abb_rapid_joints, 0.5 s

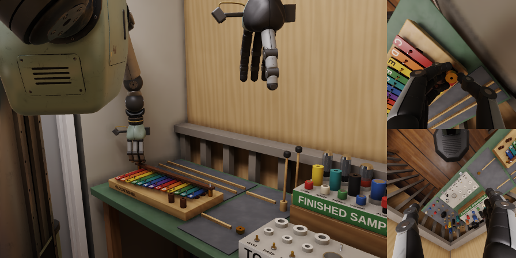R joints 132 19 -105 117 -71 35 99, 410 -32 466, 0 0 -100, 0 100 0, 126, tips 0 -75 145, 23 74 147, 0 74 147, -23 74 147. L joints 32 108 -111 97 -12 8 -15, 71 665 83, 1 0 -100, 12 99 0, 20, tips 0 19 145, 23 -8 144, 0 -18 147, -23 -10 144. Torso joints 912. Base. Camera 251 -706 531, 3 97 -24, 100 -4 -3
T_ROB_R: MoveAbsJ [131.8,18.6,-104.7,116.9,-70.5,34.8,99.3], vmax, fine, tool0;
T_ROB_R: g_MoveTo 126.1;
T_ROB_R: Set_thumb [0.0,-75.3,145.1];
T_ROB_R: Set_index [23.0,73.6,146.7];
T_ROB_R: Set_middle [0.0,73.6,146.7];
T_ROB_R: Set_ring [-23.0,73.6,146.7];
T_ROB_L: MoveAbsJ [32.3,107.7,-110.9,97.3,-11.8,7.6,-14.8], vmax, fine, tool0;
T_ROB_L: g_MoveTo 19.6;
T_ROB_L: Set_thumb [0.0,18.9,145.2];
T_ROB_L: Set_index [23.0,-8.2,143.8];
T_ROB_L: Set_middle [0.0,-18.4,147.1];
T_ROB_L: Set_ring [-23.0,-9.7,144.1];
Set_torso [912.1];
Set_base [0.0,0.0,0.0];

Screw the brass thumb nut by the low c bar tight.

T_ROB_R: MoveAbsJ [131.8,18.5,-104.7,116.9,-70.6,34.9,99.3], vmax, fine, tool0;
T_ROB_L: MoveAbsJ [36.2,107.9,-113.1,97.4,-13.6,7.6,12.4], vmax, fine, tool0;
T_ROB_L: g_MoveTo 27.1;
T_ROB_L: Set_thumb [0.0,23.1,145.2];
T_ROB_L: Set_index [23.0,-14.6,145.0];
T_ROB_L: Set_middle [0.0,-24.3,147.0];
T_ROB_L: Set_ring [-23.0,-16.1,145.1];
Set_base [-0.1,0.0,0.0];
